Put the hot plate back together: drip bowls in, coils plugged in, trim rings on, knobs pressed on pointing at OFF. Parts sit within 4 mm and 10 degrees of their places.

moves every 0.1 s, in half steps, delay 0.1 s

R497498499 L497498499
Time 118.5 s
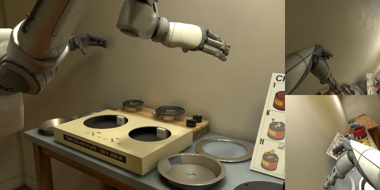C514 R544516452552545572580502441104t509490633i525612635m507613635r489613631e489465352 L445521573574530440433529432104t509510633i525388635m507387635r489387631e341581555

B497496496
B489486487
B478474476
B469465467
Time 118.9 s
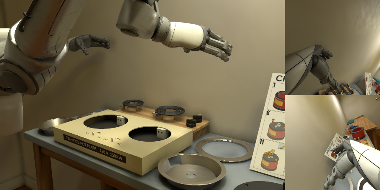C514 R545516446554546571579501439104t509490633i525612635m507613635r489613631e488465348 L449522569572529437431528433104t509510633i525388635m507387635r489387631e343581553

B465461462
R499498491 B466462463
B472468470
B482479480
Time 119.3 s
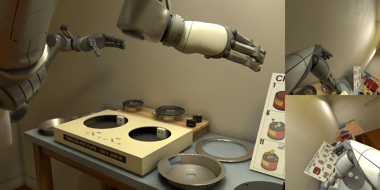C514 R551516399562545565571503430104t509490633i525612635m507613635r489613631e482465310 L470520532565530430424529442104t509510633i525388635m507387635r489387631e364581531

hold
hold
hold
hold
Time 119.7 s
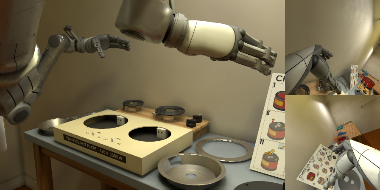C514 R550516397563546563570502429104t509490633i525612635m507613635r489613631e481465306 L472522532564529429423528443104t509510633i525388635m507387635r489387631e365581528

hold
hold
hold
hold
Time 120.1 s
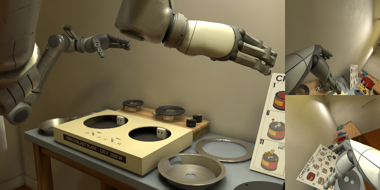C514 R551516395563545563570502429104t509490633i525612635m507613635r489613631e480465305 L472521530564530429423529443104t509510633i525388635m507387635r489387631e366581528

hold
hold
hold
hold
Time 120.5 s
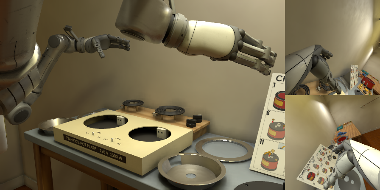C514 R551516396563545563570502429104t509490633i525612635m507613635r489613631e481465305 L472521530564530429423529443104t509510633i525388635m507387635r489387631e366581528

Lr499511501
Lr499545493
Li501500500r500563468
Lr501554444
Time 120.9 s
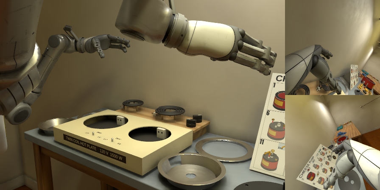C514 R551516396563545563570502429104t509490633i525612635m507613635r489613631e481465305 L472521530564530429423529443104t509510633i525388635m507387635r487417630e366581528

Lr502525449
hold
hold
L497496499t500498501i500501500r500500498
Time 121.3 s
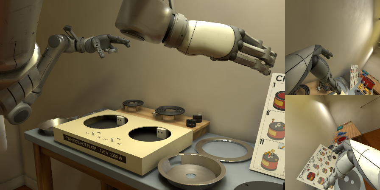C514 R551516396563545563570502429104t509490633i525612635m507613635r489613631e481465305 L472521530564530429423529443104t509510633i526388635m507387635r489456573e366581528

L493482500499500503500t501494501i500504501m500504500
L485470502499500510500t501491501i500508501m500507500
L467478508497498525500t502490500i500510500m500510500
L450492514495496538500t501493500i500511500m500511500
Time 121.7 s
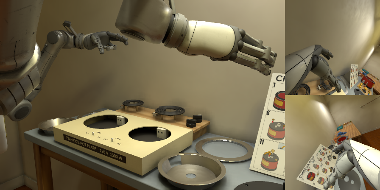C514 R551516396563545563570502429104t509490633i525612635m507613635r489613631e481465305 L469518531561534429421521442090t510502635i526396636m506394635r489456572e364575533

L439512516496496544500i500509500m500511500
L439526516496496544500t500498499i500509500m500511500
L441536515496494547500t501494500i500510500m500511500
L444544515496492547500t501491500i500510500m500511500
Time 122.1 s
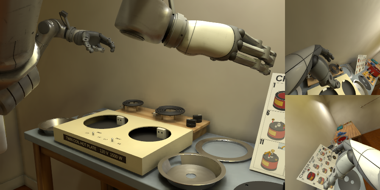C514 R550516396563545563570502429104t509490633i525612635m507613635r489613631e481465305 L456523534550550430421492439072t511496634i526408636m506408635r489456572e352563541

L444548515497492546500t502490500i500510500m500511500
L441552515499490545500t502491500i500510500m500511500
L441556515501490544500t502490500i500511500m500511500
L443560514502490546500t502490500i500511500m500511500e467470508
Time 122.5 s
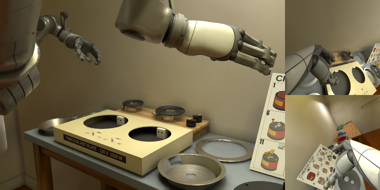C514 R551516396563545563570502429104t509490633i525612635m507613635r489613631e481465305 L445534537538562431431470434050t513486634i526420636m506420635r489456572e344557543

L444562515502488546500t502490500i500506500m500505500
L446566514502486546500t502490500i500504500m500504500e462460507
L444570513504486545500t500497499i500504499m500503499r500500499e450442507
L444574513505486544500t501482495i499511496m500511496r500500497e448432506
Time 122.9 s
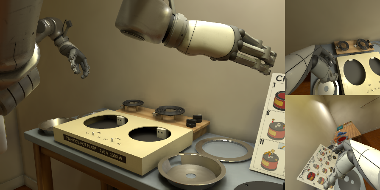C514 R551516396563545563570502429104t509490633i525612635m507613635r489613631e481465305 L431551541520574435454449427028t515473634i526429636m506429635r489456572e333547545

L446576514506486541500t500499500i500501500m501500500r501500500e464452503
L449576512505486539500t500499501i500497501r500500501e478464502
L453580512506486536500t499499501i500499501m500498501r500500501e482470501
L457582510508486533500t500501501i500498500m500498501
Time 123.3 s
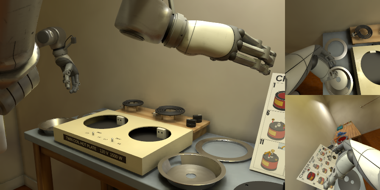C514 R551516396563545563570502429104t509490633i525612635m507613635r489613631e481465305 L420568544504579439479441422022t515469634i525431635m507430635r489456571e326537545

L463580508507490526500
L473574505505492520500e501512497
L485556502506496513500e500500500
L493534500503498505500e498492501
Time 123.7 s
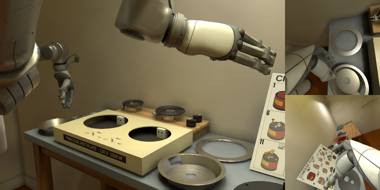C514 R550516396563545563570502429104t509490633i525612635m507613635r489613631e481465305 L413584546495582442493442419023t515469634i526430635m507430636r489456571e325539544

L497514499
hold
hold
hold
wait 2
